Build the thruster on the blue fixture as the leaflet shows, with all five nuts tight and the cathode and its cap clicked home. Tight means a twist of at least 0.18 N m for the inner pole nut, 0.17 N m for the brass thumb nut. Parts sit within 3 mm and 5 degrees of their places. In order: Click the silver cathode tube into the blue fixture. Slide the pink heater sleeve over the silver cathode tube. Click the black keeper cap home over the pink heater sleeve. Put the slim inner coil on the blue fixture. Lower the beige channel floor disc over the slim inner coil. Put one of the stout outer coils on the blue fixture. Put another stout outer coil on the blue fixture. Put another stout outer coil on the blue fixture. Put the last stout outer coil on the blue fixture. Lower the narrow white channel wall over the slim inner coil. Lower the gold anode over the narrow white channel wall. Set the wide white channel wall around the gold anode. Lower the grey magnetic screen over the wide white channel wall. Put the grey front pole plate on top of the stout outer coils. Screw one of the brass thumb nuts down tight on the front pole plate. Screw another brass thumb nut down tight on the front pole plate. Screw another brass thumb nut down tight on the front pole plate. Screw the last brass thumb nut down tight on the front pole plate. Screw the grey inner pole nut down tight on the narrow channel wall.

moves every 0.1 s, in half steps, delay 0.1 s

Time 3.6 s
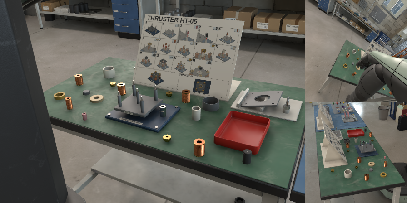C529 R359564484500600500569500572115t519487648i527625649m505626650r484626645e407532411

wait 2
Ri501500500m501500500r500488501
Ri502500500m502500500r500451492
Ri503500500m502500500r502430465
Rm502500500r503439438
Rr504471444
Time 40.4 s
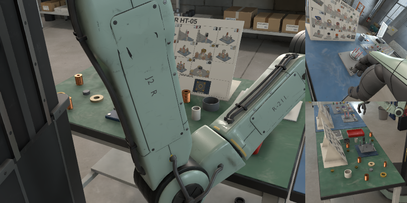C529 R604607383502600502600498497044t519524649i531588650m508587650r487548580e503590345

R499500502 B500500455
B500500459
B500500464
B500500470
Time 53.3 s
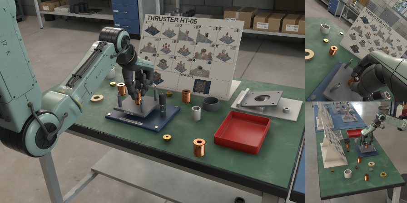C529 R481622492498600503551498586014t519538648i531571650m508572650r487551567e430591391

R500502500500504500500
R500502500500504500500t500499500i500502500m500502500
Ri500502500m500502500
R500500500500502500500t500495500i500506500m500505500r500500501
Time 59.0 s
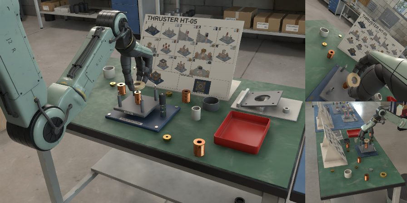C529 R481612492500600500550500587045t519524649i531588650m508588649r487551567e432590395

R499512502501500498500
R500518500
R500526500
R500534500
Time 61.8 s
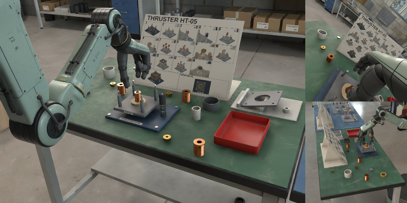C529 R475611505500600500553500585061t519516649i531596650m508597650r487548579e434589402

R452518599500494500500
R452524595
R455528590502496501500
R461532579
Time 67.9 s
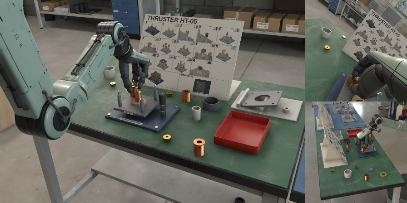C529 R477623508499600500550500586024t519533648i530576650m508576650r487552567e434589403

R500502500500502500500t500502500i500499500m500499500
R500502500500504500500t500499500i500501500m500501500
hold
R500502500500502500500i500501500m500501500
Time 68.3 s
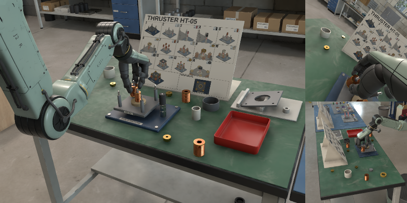C529 R477623508500600501552500585027t519531648i531577650m508577650r487552567e434589403

R500500500500504500500t500499500i500502500m500501500
R500498500t500497500i500503500m500503500
R500492500500502500500t500492500i500509500m500509500r500499503
R500472500t500490500i500511500m500511500r500499506
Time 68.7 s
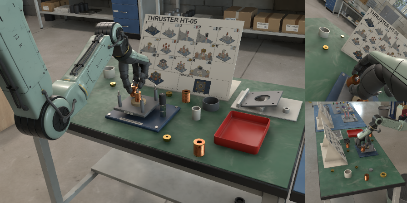C529 R477623508500600500554500584031t519529648i531580650m508579650r487552567e434589403

R502450501t500490500i500512500m500512500r500499506
R520434502i500507500r500499507
R545432503t501498501r500499506
R578456505r500498505
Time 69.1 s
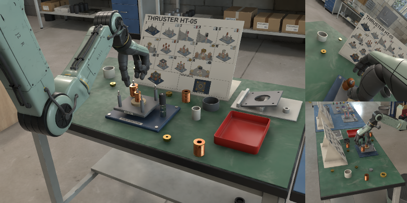C529 R480611508500600501554499584054t519519648i531592650m508592650r487550575e437588409

R601488505497498501500r500499503
R610508505498496499500t500501500
R609518507501496498500
R605530505501496498500
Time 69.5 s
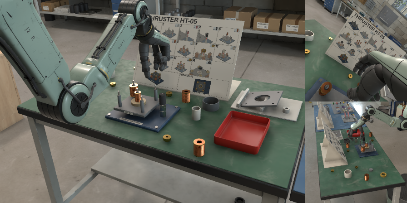C529 R501609509499600500552501585054t520520649i531592650m508593650r487549579e448584416

R597538503
R580544505501498498500
R563548504
R536546502
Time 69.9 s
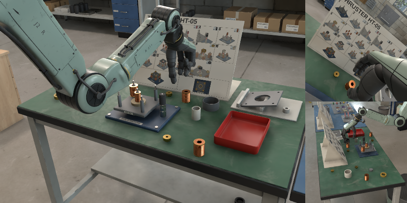C529 R521617510499600500550501587054t520520649i531592650m508593650r487549579e457580419

R511540502
R500524500
hold
R498502499
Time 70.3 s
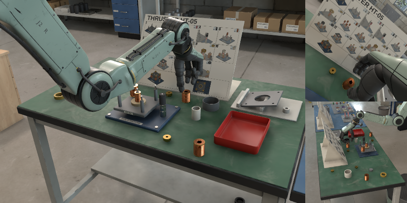C529 R524624510500600500550500586054t520520649i531592650m508593650r487549579e457580418

hold
hold
hold
R499514502t500504500i500496500m501496500
R499526502t500507500i500493500m501493500
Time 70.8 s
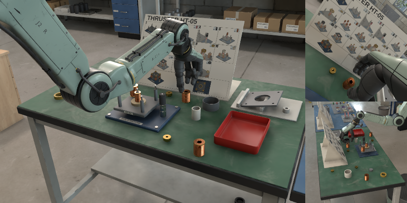C529 R524625510500600500550500586054t520520649i531592650m508593650r487549579e457580418

R499530502t500510500i500490500m500490500
R500526500500498500500t500511500i500489500m500489500
R500522500t500511500i500489500m500489500
R500516500t500510500i500494500m500494500
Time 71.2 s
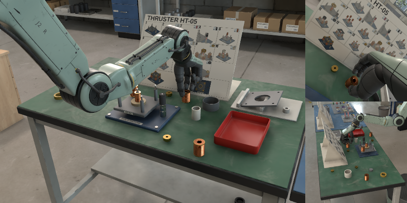C529 R524631511500600500550500587031t520531649i531581650m508581650r487549579e456580418

R500508500t500499500i500494500m500495500
Rt500503498i500498499m500498499
Rt501507497i499497498m500497498r500500497
Rt501513497i499497498m500496498r500500496
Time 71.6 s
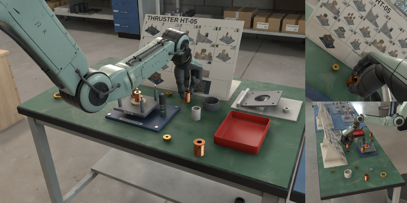C529 R524632511500600500550500587026t519532649i531576650m508577650r487549579e456581418

hold
Rt501511498i500496499r500500497
Rr500500497
R500498500r500500497
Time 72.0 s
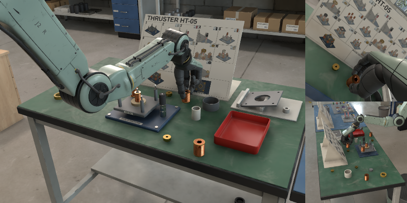C529 R524632510500600500550500587024t520534649i531577650m509578650r487549575e456581418

R497482498r500501497
R491460495r500501497
R476436489
R459422479t501509498r500501497
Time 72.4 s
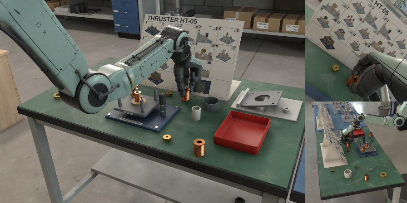C529 R523627510500600500550500587024t520534649i531577650m509578650r487550571e455582417

R444416473
R437416469
R432420466r500501498
R432430466
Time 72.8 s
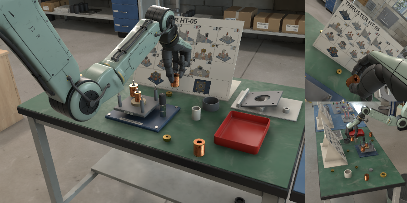C529 R510608504501600501550499587024t520534649i531577650m509578650r487551568e448585412

R436460468
R443492472
R464518482
R485530494
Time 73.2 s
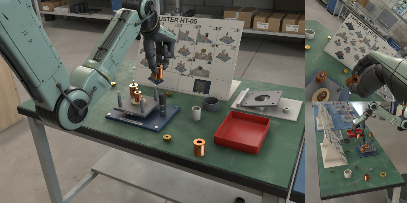C529 R497602497501600501550499587024t520534649i531577650m509578650r487551567e442587407

R497522498
hold
hold
hold
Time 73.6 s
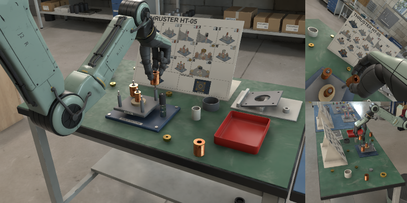C529 R496606497500600500550500587024t520534649i531577650m509578650r487551567e441588406

R500502500498500499500
R502506501498500496500
R500512500
R500518500
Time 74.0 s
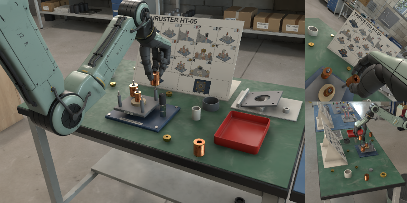C529 R496607497502600499550500587024t520534649i531577650m509578650r487551567e441588405

R500526500
R498532499
R498536499
R500536500
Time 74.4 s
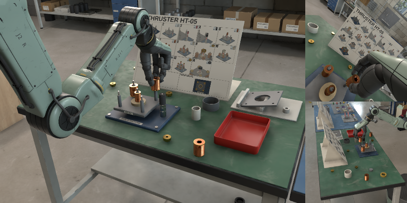C529 R496613496501600499550500587024t520534649i531577650m509578650r487551567e439589403

R500536500
R501532498
R501524498
R500516500
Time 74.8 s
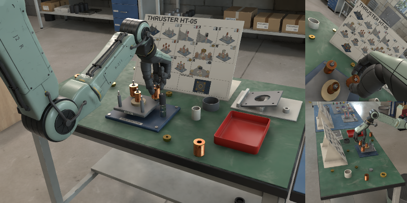C529 R496621496501600499550501587024t520534649i531577650m509578650r487551567e438589401

hold
hold
R500502500500502500500t500507498i499497499m499496498
R500502500500504500500t500502500i500499500m500499500
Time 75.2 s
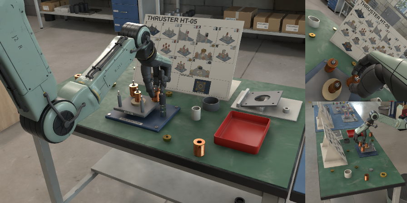C529 R496622496502600499550500587024t520534649i531577650m509578650r487551567e438589401

Rt500499500i500501500m500501500
R500502500500502500500
R500502500500504500500t500499500i500501500m500501500
R500500500500504500500i500501500m500501500
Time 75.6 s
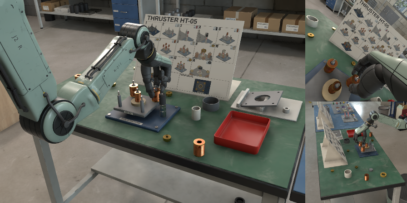C529 R496623496502600499552500585027t520532649i531578650m508579650r487551567e437589401

R500498500500504500500t500497500i500503500m500503500
R500494500t500494500i500507500m500507500r500499504
R500472500t500491500i500510500m500510500r500498506
R496448502t500490500i500511500m500511500r500499506
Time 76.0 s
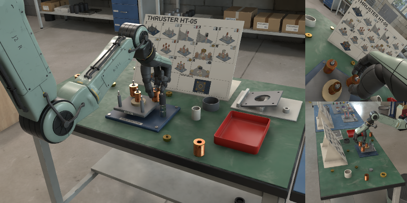C529 R496621496502600499554500584036t520528649i531583650m508584650r487551569e438589401

R477436517r500499507
R454442536r500499506
R430468554r500499505
R414492566r500499503
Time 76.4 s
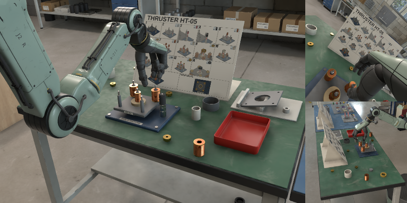C529 R490609502502600499554499584054t520520649i531592650m508593650r487549577e438588407

R407506569499498502500
R409508570r500500501
R410510568502498501500
R407510569
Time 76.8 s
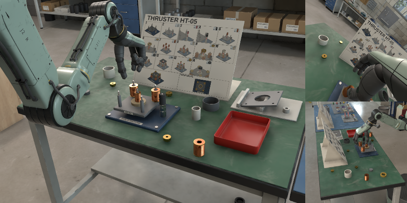C529 R469610517502600498553501585054t520519649i531592650m508593650r487548580e434586415

R407512569502498501500
R409510570501496503500
R409510570
R410510568502498501500
